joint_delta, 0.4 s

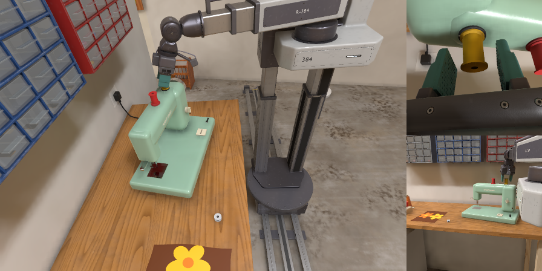R joints 75 55 76 0 -69 0, 207 -574 294, 10 -34 -94, 96 27 0, 50. Torso joints 875. Camera 968 -332 707, -73 -11 -68, -6 99 -10

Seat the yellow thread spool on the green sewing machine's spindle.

R500487487500500500500 T501
